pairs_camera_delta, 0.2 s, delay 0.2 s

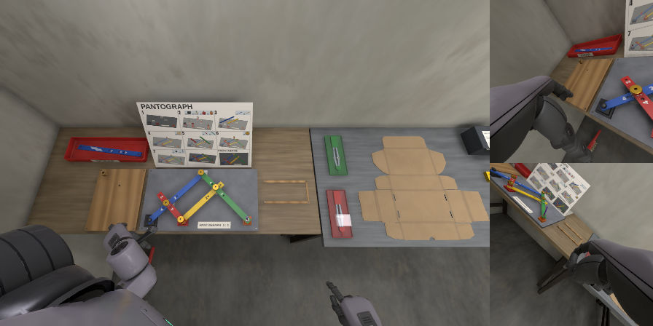R 273 418 664, 0 38 93, -18 -91 37, 0, tips 33 78 95, 26 110 121, 5 40 64, -11 37 59, -27 36 54. L -371 246 770, -1 38 92, 85 49 -19, 96, tips 15 13 123, 26 -102 126, 5 -107 125, -11 -40 66, -27 -37 60. Base. Head 35 68. Camera 939, 0 -38 -93

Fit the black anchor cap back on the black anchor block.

done
